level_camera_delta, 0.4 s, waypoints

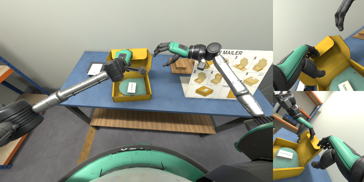R 130 333 443, -57 79 24, -72 -62 31, 62, tips 15 8 124, 21 85 126, 4 85 125, -13 86 121, -28 88 109. L -39 363 448, 7 86 50, -11 50 -86, 61, tips 15 -9 125, 21 -85 126, 4 -85 126, -13 -86 122, -28 -88 109. Base. Head -5 52. Camera 563, 0 82 58, 100 0 0

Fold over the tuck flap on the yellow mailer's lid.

R497497506501500500501t500498500i500502500m500502500r500501500l500501500 L501496496499500500501t500502500i500498500m500498500r500498500l500499500 B500500500
